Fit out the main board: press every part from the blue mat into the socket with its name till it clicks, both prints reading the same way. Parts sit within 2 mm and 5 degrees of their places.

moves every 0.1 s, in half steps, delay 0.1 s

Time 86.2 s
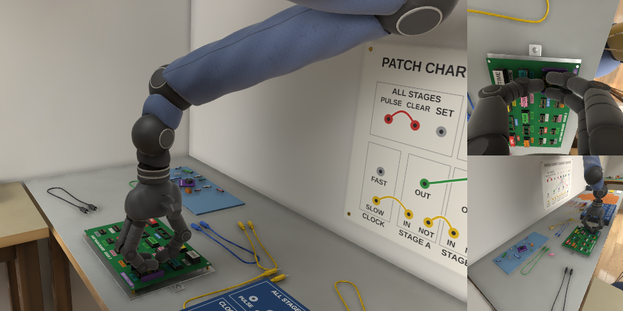C517 R466619445500600501419500442001t500487659i515511660m485511660e557488407

R496502498
R496506498
R498506498
R498506500
hold
Rt500508495i500494497m500494497
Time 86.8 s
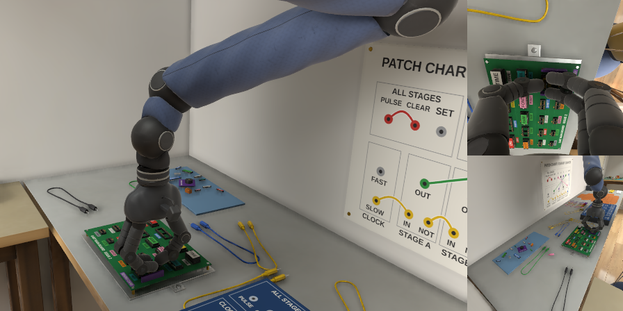C517 R466620445500600500419500442001t500487659i515510659m485510660e557489408

R500504500t500503498i500498500m500498499
Rt500499500i500501501m500501500
Rt500498500i500503501m500503500
Rt500496500i500504501m500504500
Rt500495500i500506502m500505501
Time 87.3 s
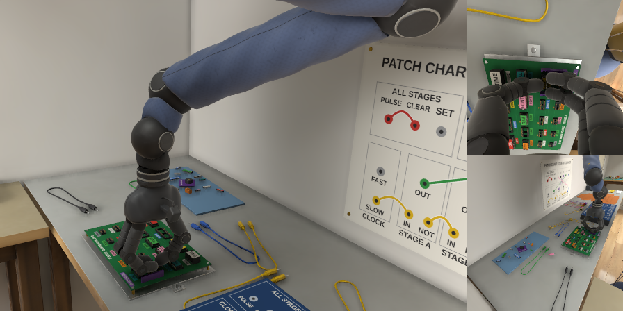C517 R466620445500600500419500442003t500485659i515511658m485512660e557489408

Rm500504500
Ri500506503
Ri500507504
Ri500508504
hold
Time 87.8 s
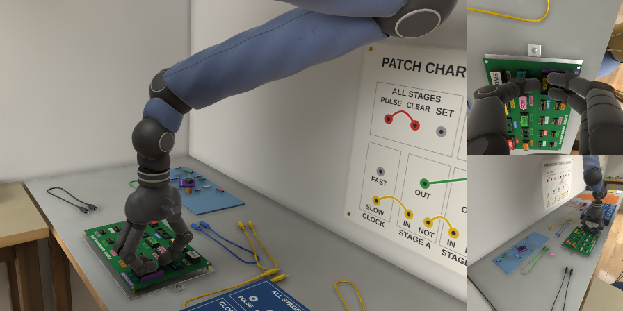C517 R466620445500600500419500442011t500481659i515513657m485516660e557489408

R496494498i500509505
R498486498
R498488498
Ri500499500
Ri500497499
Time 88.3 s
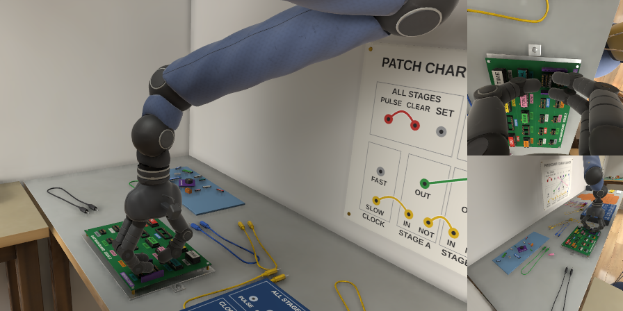C517 R466619445500600500419500442016t500481659i515521662m485517660e557489407

Ri500496498
Rt500505500i500494498m500496500
Ri500493499m500495500
R496498500m500495500
Rt500504500i500495500m500495500
Ri500495500m500495500
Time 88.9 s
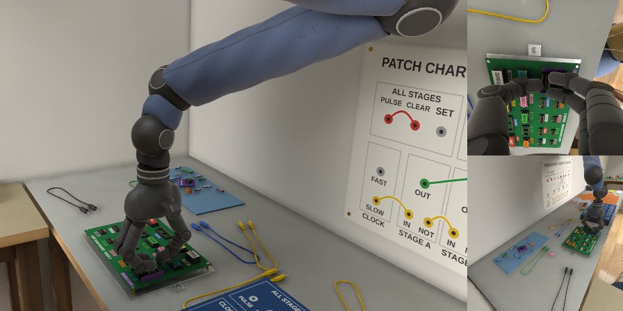C517 R466619445500600500419500442005t500485659i515513660m485513660e557489408

R498502500t500504500i500495500m500495500
R498506498t500504500i500496500
R498510498t500501499i500499499m500499499
R498514498t500503498i500497499m500497499
R498518500t500505497i500496499m500496498
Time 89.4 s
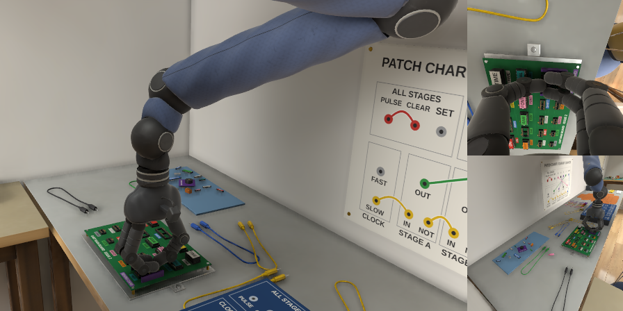C517 R465620445500600500419500442000t500490659i515507659m485507660e557489408

R500522500t500505497i500497500m500496499
R502526502t500503498m500499501
R504530502t500499500i500502504m500502503
Rm500502504
hold
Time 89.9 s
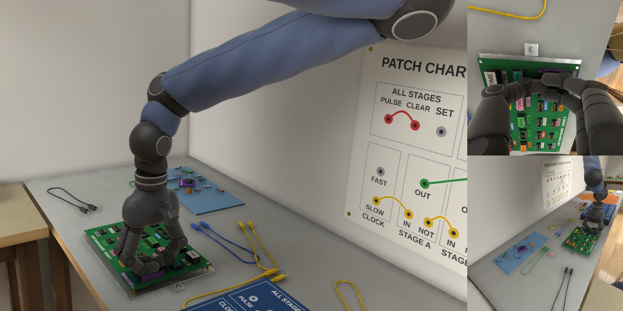C517 R465622444500600500419500442000t500492656i515504654m485504655e557490408

R504518502
R504506502
R504496502
R502488502e502488496
R500486500t500498501i500503503m500503502
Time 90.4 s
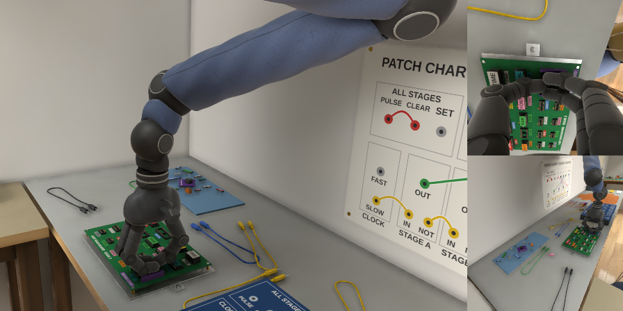C517 R465621445500600500419500442000t500491657i515506658m485506658e557490408

R498484498t500494501i500507501m500508501
R496488496t500491501i500510501m500511501
Ri500509501
Ri500506500
hold
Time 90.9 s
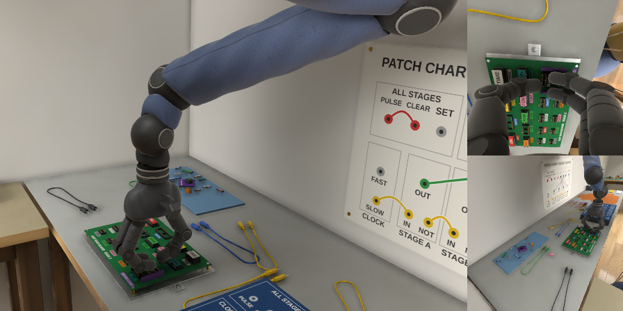C517 R465619445500600501419500442011t500482659i515516660m485516660e557488408

hold
hold
R499490516500494500500
R503484540500488500500i500499500
R506482572500478500500
R509484598500470498500e488482552
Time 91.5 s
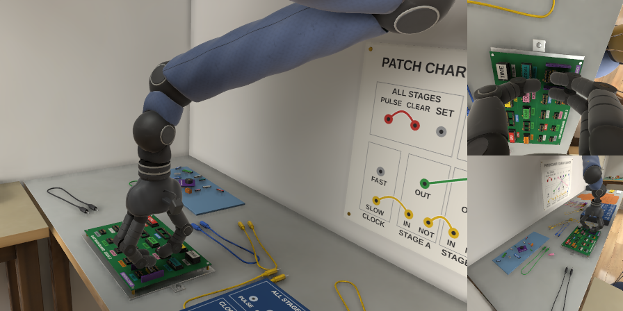C517 R466617449500600500421500438014t500481658i515517660m485517660e557487410

R508486610500466498500
R510486616500464498500
R510490616502464500500
R510492616502464500500e480486555
R512492614502464498500
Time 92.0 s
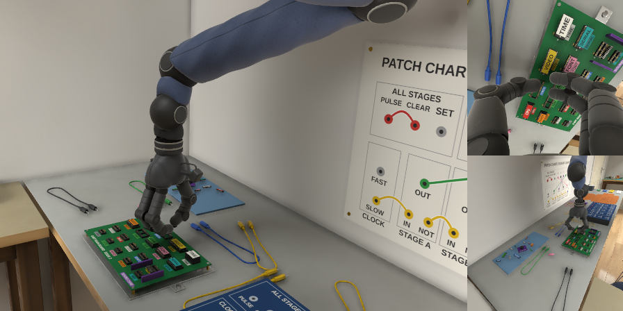C517 R469614478500600500444500417013t500481658i515517660m485517660e552484426

R512492616502464498500
R510496616502464498500
R510498616504464498500e468492561
R512500616504464498500
R512500616502464500500
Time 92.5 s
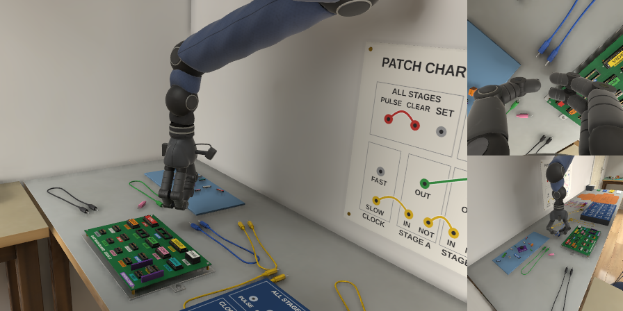C517 R472614510501600501475501403013t500481658i515517660m485517660e543481443

R510502616502464500500
R510504616504464498500e454498564
R512506616504464498500e448496568
R512506616504464500500e446500566
R510510616504464500500e438506570
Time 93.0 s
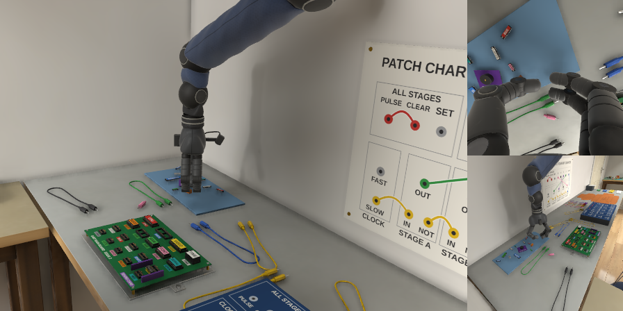C517 R476615542500600501509501400013t500481658i515517660m485517660e531480461

R510512612502464498500
R510512610504466498500
R510514604504468498500
R509516578504474498500
R504514548502484498500
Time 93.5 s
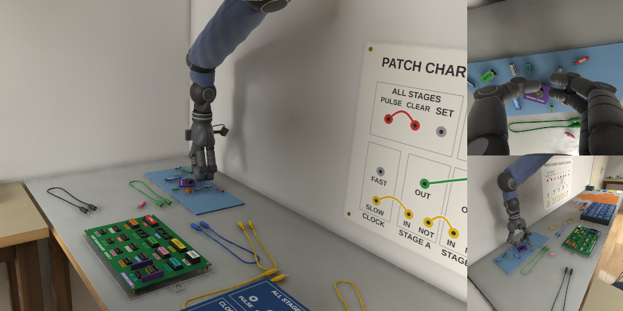C517 R479619574499600502541502409013t500481658i515517660m485517660e512482480

R501508520502492498500
R498500504
hold
hold
R498502498502502500500
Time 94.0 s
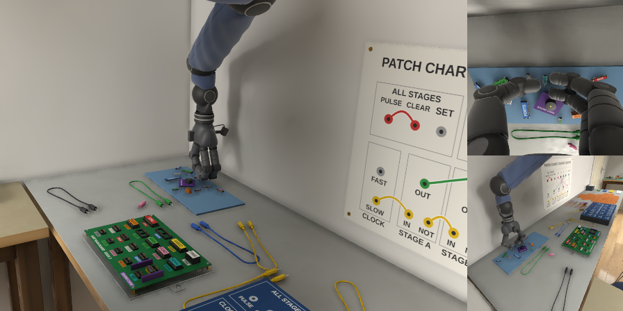C517 R480622580499600503548503412013t500481658i515517660m485517660e506483484

R498506500
R500508498
R498508498
hold
hold
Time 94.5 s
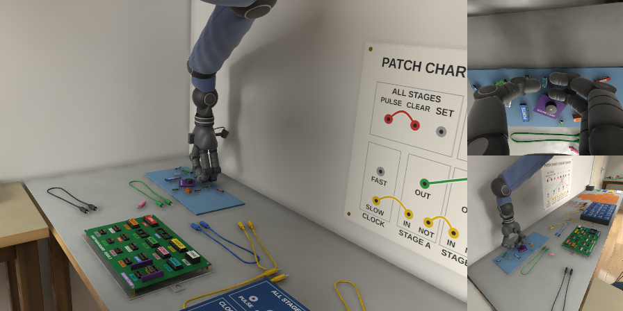C517 R480624581499600503547504412013t500481658i515517660m485517660e506485484

Rt500504500i500496500m500496500
R498498498t500505500i500495500m500495500
Rm500495500
Rt500504500i500495500m500495500
Rt500504500i500495500m500495500
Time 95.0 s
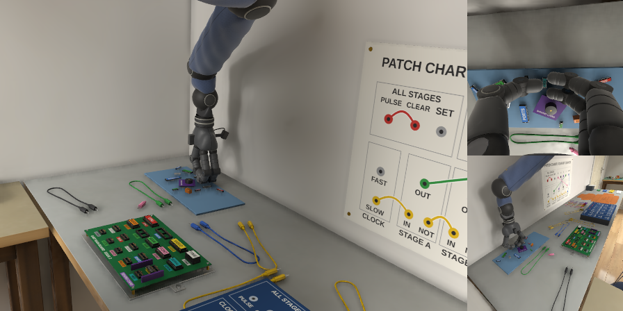C517 R480624580499600504547504412005t500485658i515512660m485513660e506485484

Ri500495500m500495500
Rt500500499i500499499m500499499
Rt500502498i500498498m500498498
Rt500504497i500497497m500497497
hold
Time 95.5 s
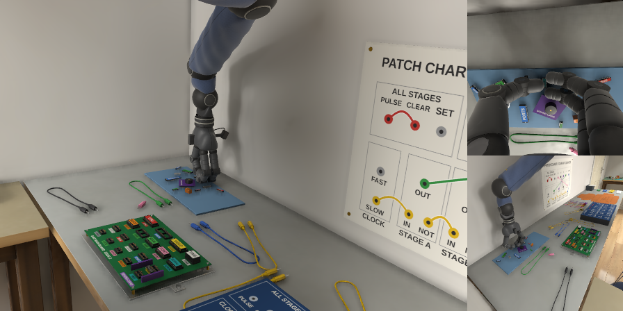C517 R480624580499600504547504412001t500486659i515510660m485510660e506485484

Ri500496498m500496498
R498494498t500505497
R498486498t500506496i500495497m500495497
R496476496
R495474480500506500500
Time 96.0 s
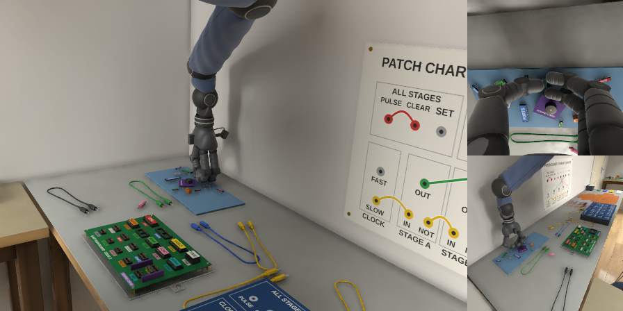C517 R480624580499600504547504412001t500487659i515510660m485510660e507485484

R491476460498512500500t500506497
R489478426498522500500
R481480399500530500500
R480482381500534500500e570496434
R478482375498536502500e562496438
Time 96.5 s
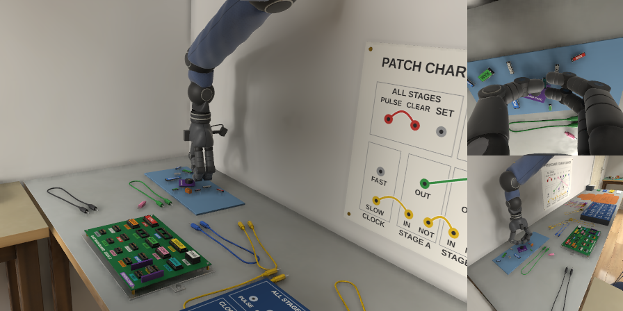C517 R478618566500600504533504406001t500487659i515510660m485510660e519482474

R478484375496536502500
R478488375496536502500
R478492375496536502500
R478492375496536502500e546508436
R478494375496536500500e540506441
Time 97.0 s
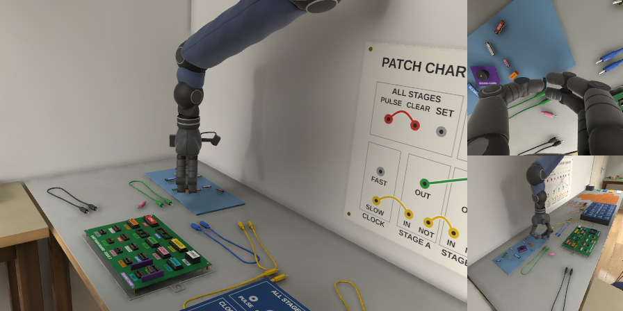C517 R473614533500600503500503400001t500487659i515510660m485510660e536481455

R478494375496536500500e536506443
R478496375496538500500e536512439
R478498375498536502500e532510439
R478502375498536502500
R480500377498536502500
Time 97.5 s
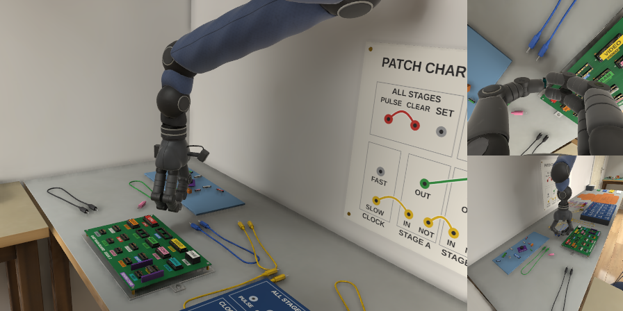C517 R468613499501600503467503406001t500487659i515510660m485510660e546483439

R478502377496536500500
R478504375496536500500e524512445
R478506375498536502500e522508441
R478504379498536502500
R480506381498534500500
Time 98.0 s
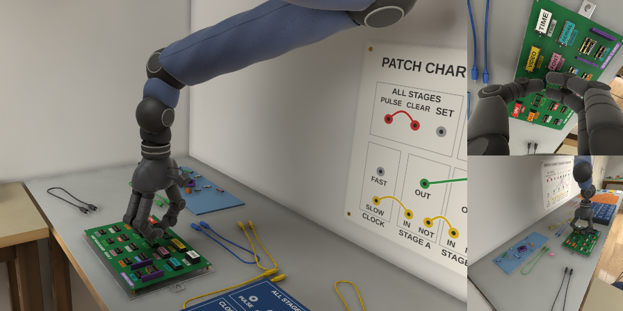C517 R463615466501600502437502422001t500487659i515510660m485510660e552486424

R482508389498532500500
R485512413498524502500
R490516444498516502500
R493512474498508500500e504504486
hold
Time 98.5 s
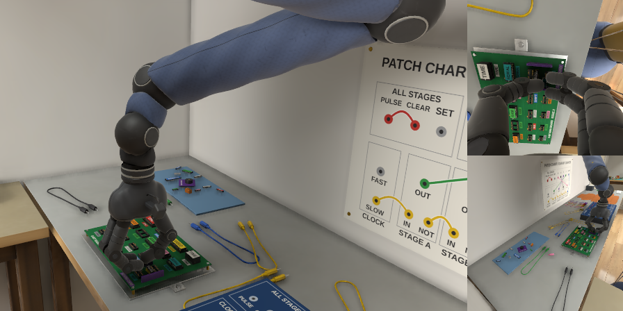C517 R459618441500600501419500441001t500487659i515510660m485510660e555492412

hold
hold
R498500498
R498504498
R498508498
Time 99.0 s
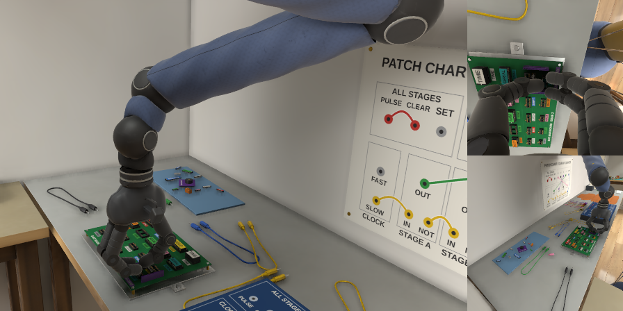C517 R459619440500600500419500442001t500487659i515510660m485510660e555492413

R498508498
hold
Rt500504498i500495498m500496498
Rt500501499i500498499m500499499
Rt500499500i500501500m500501500
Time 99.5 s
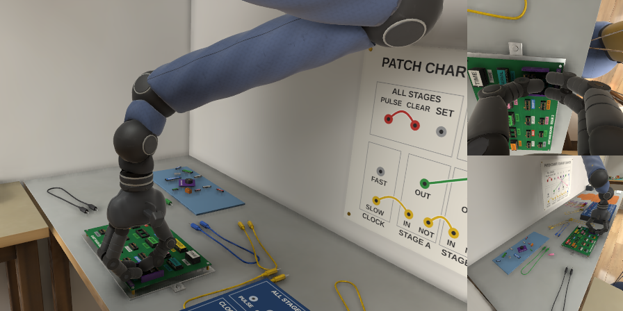C517 R459621440500600500419500442001t500487659i515511660m485511660e555493413

Rt500498500i500502500m500502500
Rt500496500i500504500m500504500
Rt500495500i500505500m500505500
Rt500495500i500505500
Rt500496501i500503500
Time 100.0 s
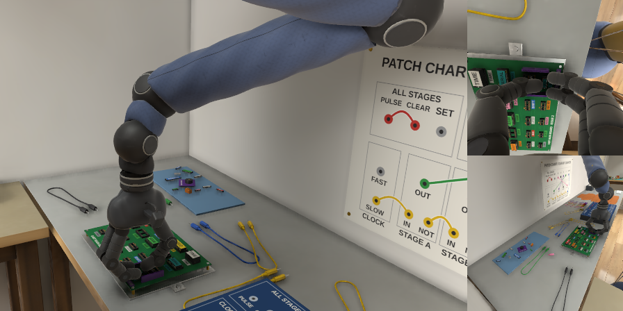C517 R459621440500600500419500442007t500484658i515514660m485514660e555493413

Rt500497501
R496490500t500497501
R498484500
Rt500500501m500501500
R498494498t500502500
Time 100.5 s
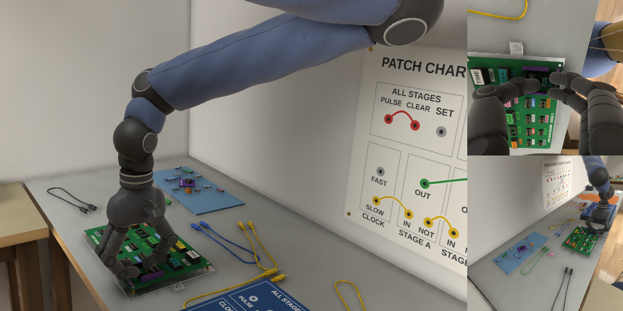C517 R459619440500600500419500442014t500479659i515517660m485516660e555492413

hold
hold
R496498498t500505500i500496500m500495500
R496500498t500505500i500495500
Rt500505500i500495500m500495500
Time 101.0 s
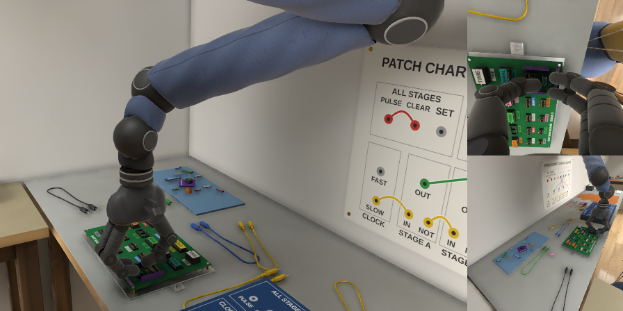C517 R459619440500600500419500442009t500483659i515515660m485515661e555492413

Rt500504500i500495500m500494500
R496500500t500504500i500495500m500494500
R496506500t500504500i500495500
R498510498t500504500
R498514498t500501499i500498499m500498499
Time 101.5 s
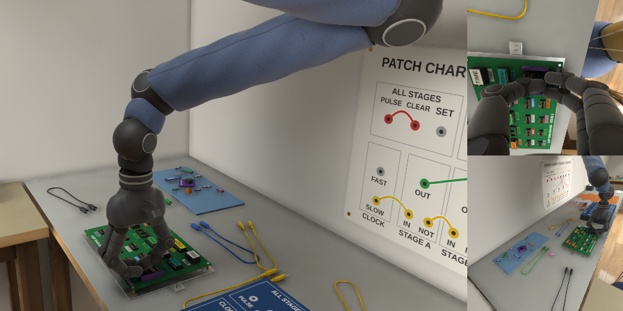C517 R458620440500600500419500442000t500490658i515508660m485507660e555493413

R498520498t500502498i500497498m500497498
R498526498t500504497i500496498m500495498
R500530498
R500532500t500505500
R500532500m500496501
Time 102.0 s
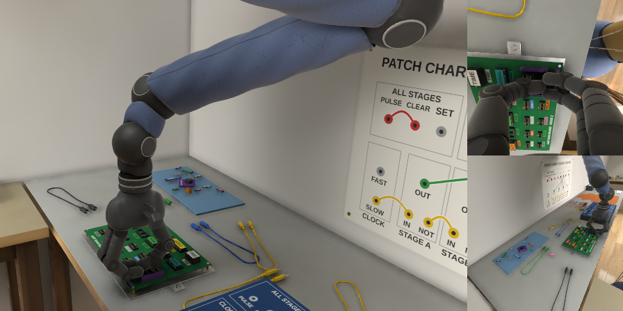C517 R458621440500600501419501441000t500490655i515505656m485506656e555493412

hold
R500522500
R500510500
R500500500e502496498
R500492498e504488496
R498486500t500499501i500501501m500500501
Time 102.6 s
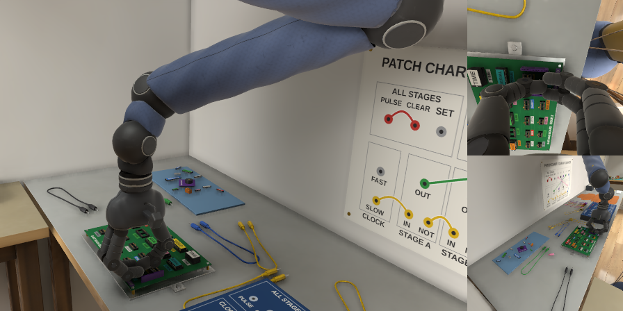C517 R458621440500600500419500441000t500492656i515505658m485506658e555493413

R496484498t500493501i500507501m500507501
R496488498t500490502i500512502m500512502
Rt500491501m500511501
Rt500495501
hold
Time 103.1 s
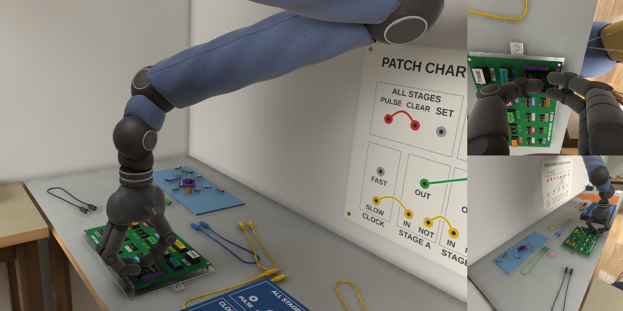C517 R459619440500600500419500442008t500484658i515515660m485514660e555492413

hold
hold
hold
R496498500
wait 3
R499492518500502500500
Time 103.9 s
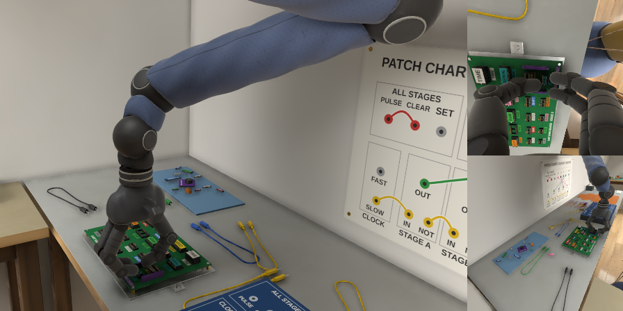C517 R459619440500600500419500442013t500482659i515517661m485517660e555492413

R503484542502506500500t500496500i500504499m500503500
R503482574500508500500t500492500i500507499m500507500
R507482602500512500500t500493500i500507500m500507500e486480546
R508484618500514500500e482480553
R510486624500514500500e480484553
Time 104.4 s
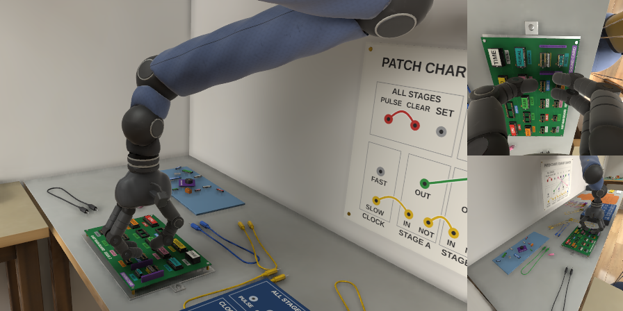C517 R460616455500600500415500447025t500475659i515523660m485522660e553489420

R510488624500514498500e480488555
R510490624502514498500e476492555
R510492624502514500500e474494553
R510496624502514500500e472494555
R510498624502514498500
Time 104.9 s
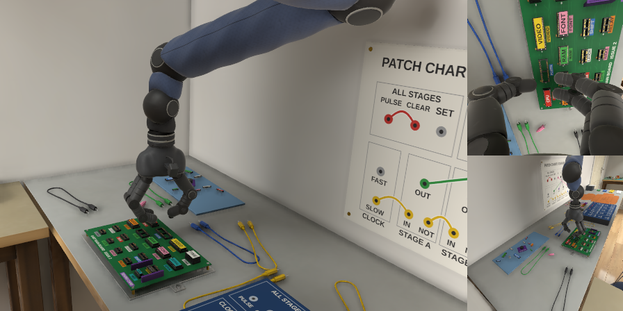C517 R463613490500600500409500458028t500474658i515524660m485525660e547485437

R510498626502514498500
R510500624502514498500
R510502622502514500500e458506561
R510504622502512500500e456504561
R512506624502512498500e448508566
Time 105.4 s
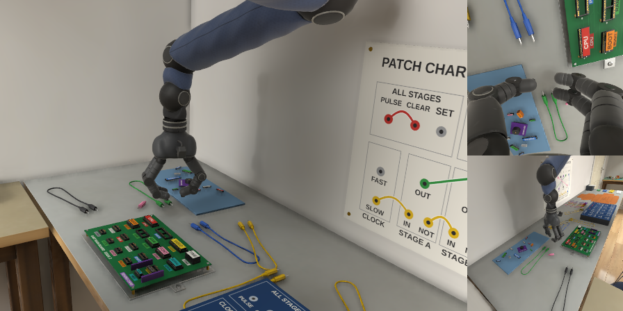C517 R466614524500600499404499471028t500474658i515524660m485525660e536486454

R510510622502514498500e442512568
R510512622502514498500e438512566
R510512618504514498500
R508514610504512498500
R507512584502510498500
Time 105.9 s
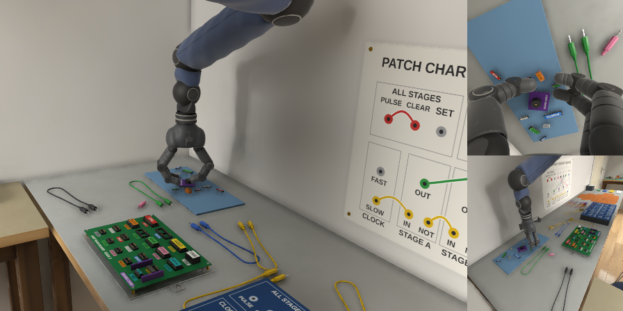C517 R469617558499600499401499483028t500474658i515524660m485525660e520488472

R504506554
R501506524
R500508504504502498500
hold
hold
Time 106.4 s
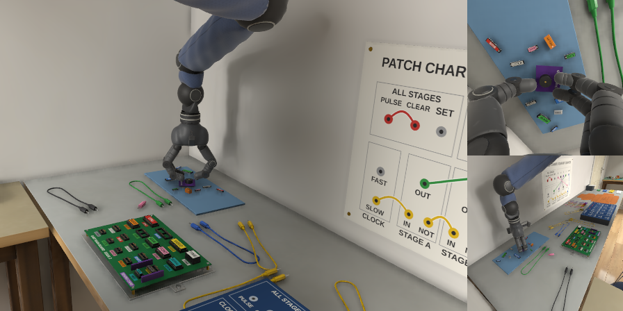C517 R470621571500600500401500488028t500474658i515524660m485525660e511491480

hold
hold
R498498498500498500500
hold
R498500498
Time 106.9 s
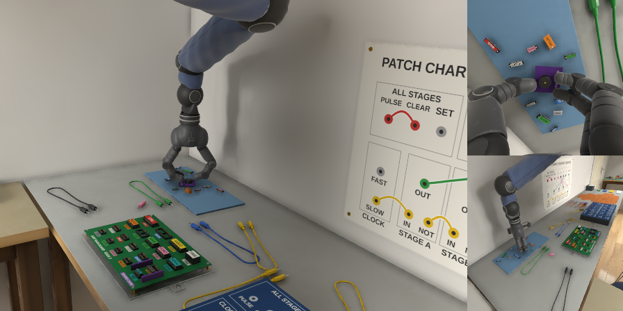C517 R470621571500600500401500488028t500474658i515524660m485525660e511491480

R498504498
R498506498
R498504498
R498502498
hold
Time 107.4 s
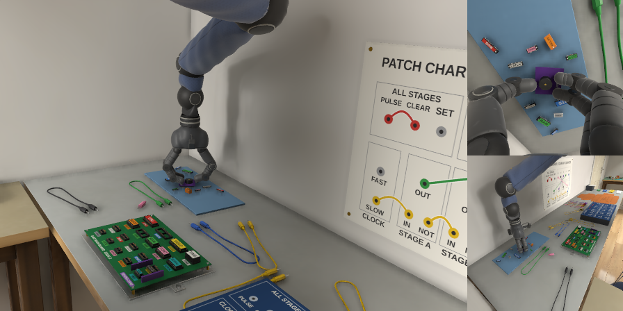C517 R470623571500600500401500488028t500474658i515524660m485525660e510492480

hold
Rt500505500i500496500m500496500
Rt500506500i500495500m500495500
Ri500495500m500495500
Rt500503500i500495500m500495500
Rt500502500i500495500m500495500
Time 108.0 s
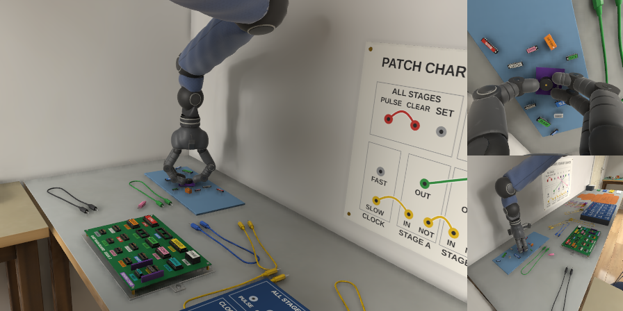C517 R470623571500600500401500488019t500479658i515520660m485520660e510492480

Rt500503500i500495500m500495500
Rt500498500i500500499m500495500
Rt500499500i500499500m500499500
Rt500502498i500497498m500498498
Rt500506497i500495498m500497498
